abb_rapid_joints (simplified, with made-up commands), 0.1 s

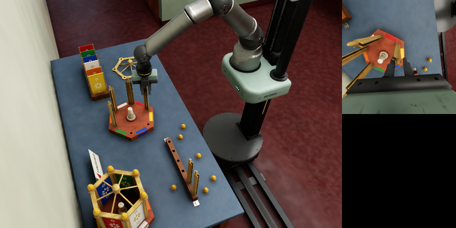R joints -20 38 -22 92 17 53 99, 600 46 176, 0 1 -100, -96 29 0, 22. Torso joints 515. Camera 852 1023 1202, -23 -60 -76, -93 36 0
MoveAbsJ [-20.0,37.8,-22.0,92.0,17.0,53.3,99.2], v10, fine, tool0;
g_MoveTo 21.8;
Set_torso [514.8];

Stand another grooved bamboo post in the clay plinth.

MoveAbsJ [-21.1,34.6,-23.1,89.6,15.4,58.6,100.5], v300, fine, tool0;
